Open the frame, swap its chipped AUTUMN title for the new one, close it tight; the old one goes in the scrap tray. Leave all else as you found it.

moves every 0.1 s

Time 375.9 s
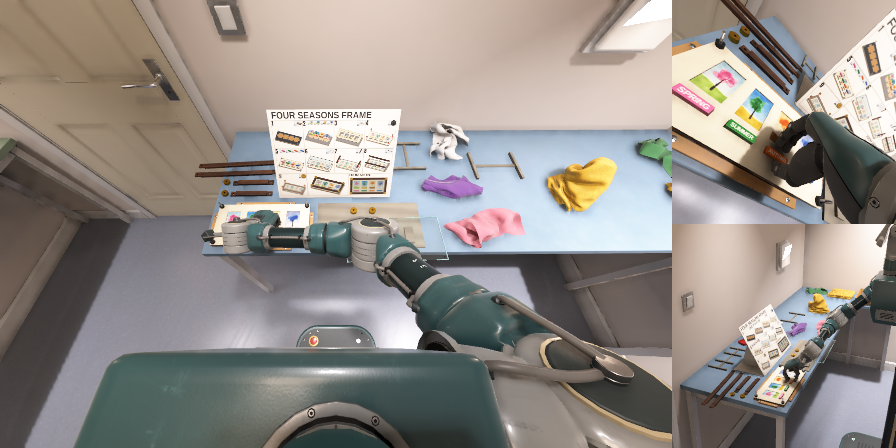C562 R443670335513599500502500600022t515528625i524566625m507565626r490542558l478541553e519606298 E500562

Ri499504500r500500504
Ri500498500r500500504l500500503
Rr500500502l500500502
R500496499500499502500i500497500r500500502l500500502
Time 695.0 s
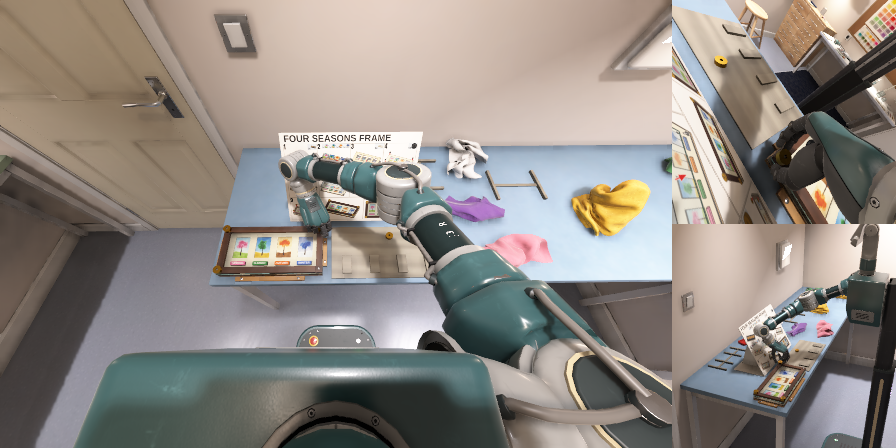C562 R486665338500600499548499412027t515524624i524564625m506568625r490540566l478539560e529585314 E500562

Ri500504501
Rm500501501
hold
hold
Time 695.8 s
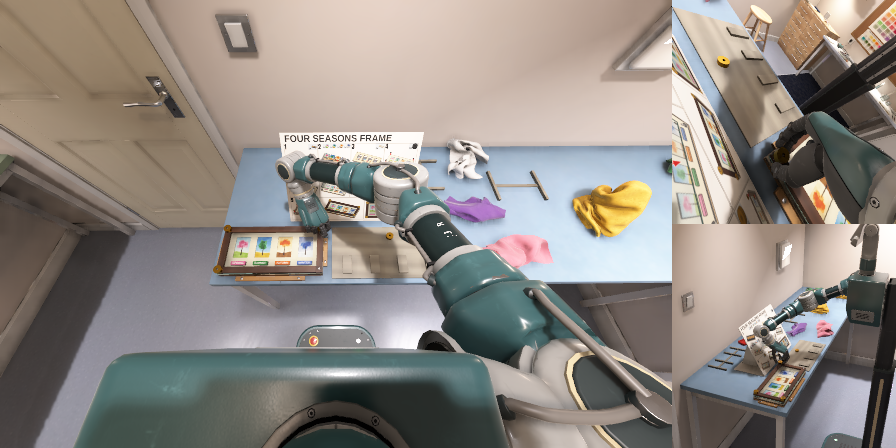C562 R486665338501600499548499412022t515528624i524563626m507566625r490540566l478539560e529585314 E500562

R500501500501518500500t501507498i499497499m499497499l500500499
R500501499501529501500t501515496i499494498m499493498r500500497l501500497
R500501498501540501500t502523492i499489496m499488496
R500501498501549501500t502522492m500488495r500500497e538509497
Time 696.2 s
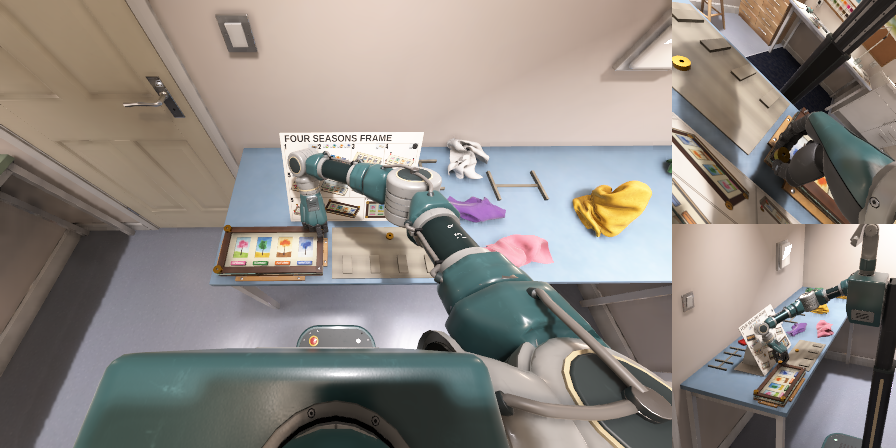C562 R486665338501600500510500401016t515532624i524561625m506566625r490540564l479539557e536588313 E500562

R500501498501553501500t502522491i498490496m500487495r500500497l501500498
R499500497501553501500t503522492i498492498l500500498
R497500497501553501500r500500497l500500498e551511484
R498500498501554501500m499485495r500500497l500500498
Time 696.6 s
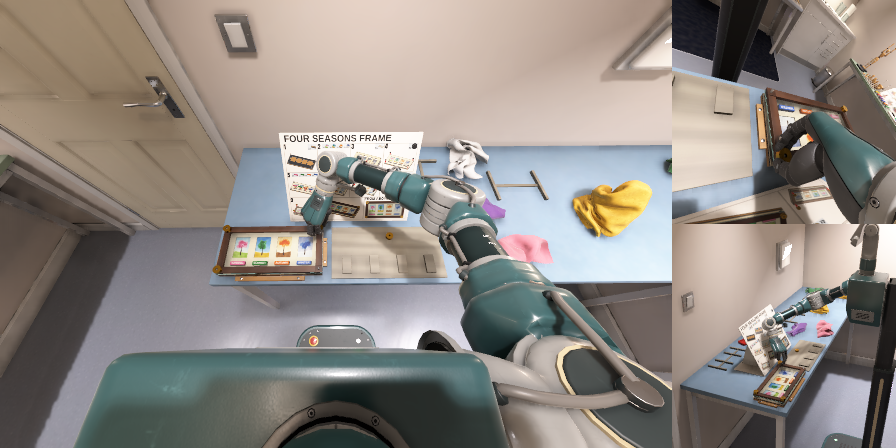C562 R486665337502600500437501422012t515534623i523556624m508566625r490540561l479539555e557592309 E500562

R498500499501554501500i499496499m498487496l500501498
R497500501502553501500t501515495i499498499m498488497r500501498l500501498e543505479
R496500504502549501500t499506498i500501500m498489497r500501498l500501498
R497500508502545501500t498499500i500503500m498492498e525506481
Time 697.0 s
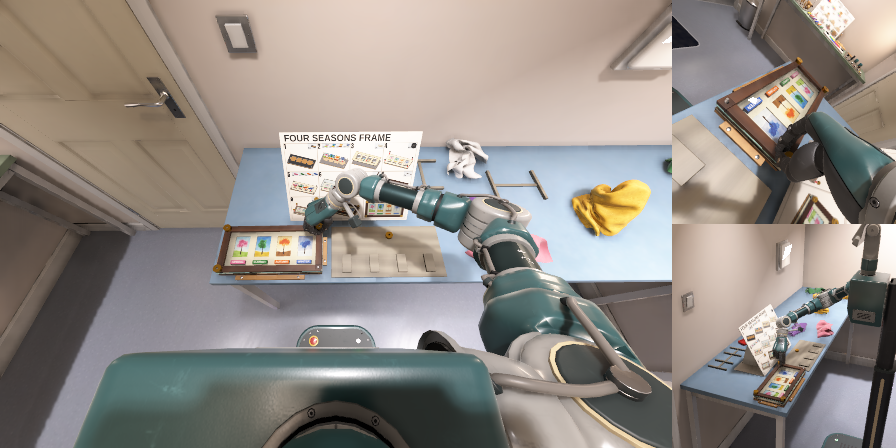C561 R486665335502600498401502486000t517544621i523555623m509564625r490540558l479540552e574595302 E500562

R499500510503543501500t498487504i501508502m498498500r500500506l500499505e518509481
R500499511503541500500m497500501e513513481
R502499513503527500500e506510487
R503499515m496500501r500500502
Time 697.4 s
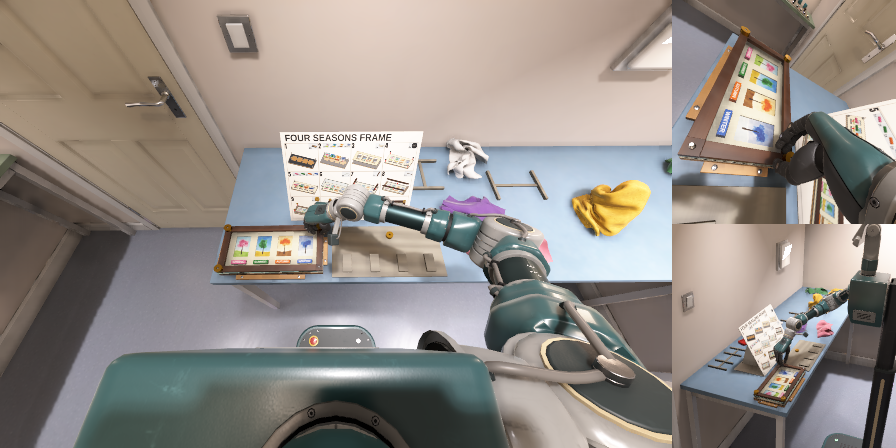C561 R485665336501600500407501537016t515532624i523562625m508565626r490540563l478539557e579600295 E500562

R503502507501503500500m497497499r500500502l500500502
R502501501m498496499
Rm499496499r500500502
Rl501500501
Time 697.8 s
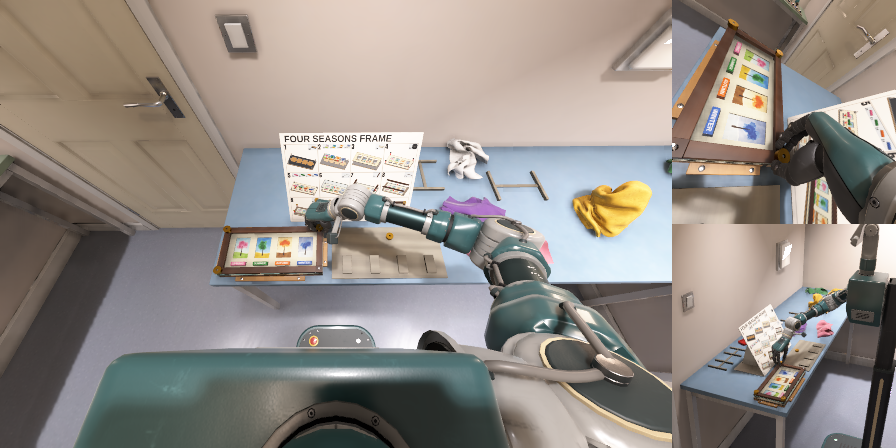C562 R485665336500600500408500539019t516530625i524562625m505566626r490540565l478539559e580600293 E500562

R499500499500500500500t498501499m500494498 B500500500
Rt498502499
Rm500494497
Rm500493497
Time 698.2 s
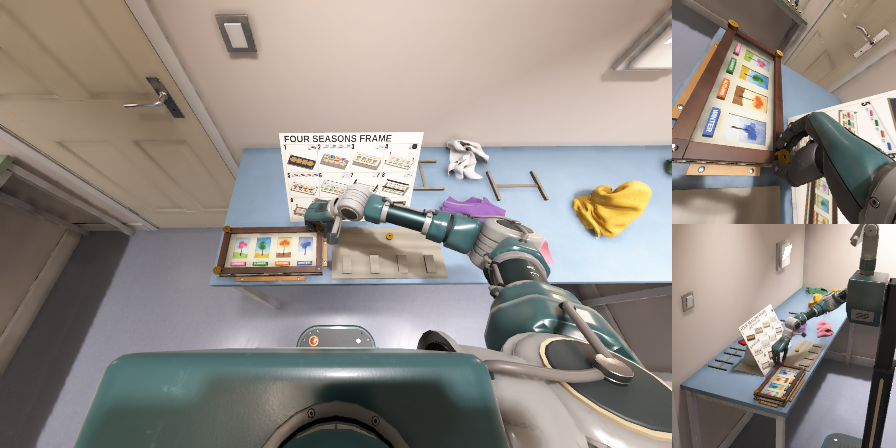C562 R485665336500600500408500539019t515530624i524562625m505565626r491540566l479539559e580600293 E500562

hold
Rt498497500i500505500m501498498
R501499500500498500500t498495500i500506500m501501498
R502499500500493499500t498495500
R502499500500483499500t500497500i500503500m501501498
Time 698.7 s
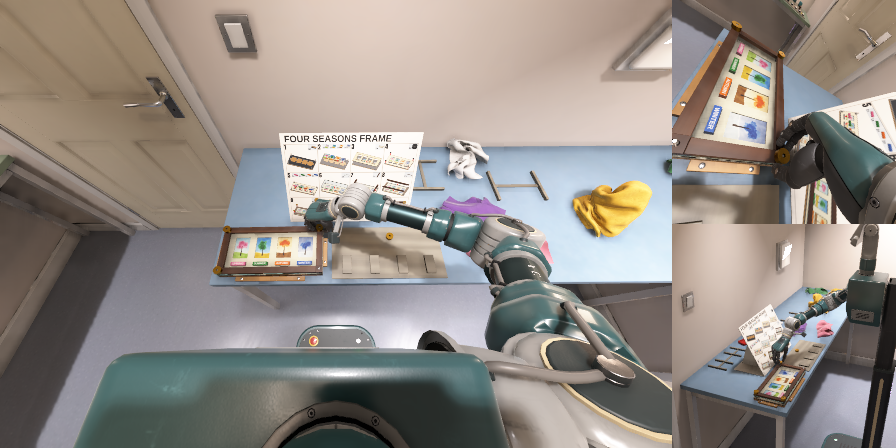C562 R485665336500600500407500536025t514526624i523567625m506567625r491540566l479539559e580599294 E500562

R500500499500474499500t501499500m501500499
R500500500500467500500e489485519
R500500500500462500500t501500500
R500500500500458500500m500500501
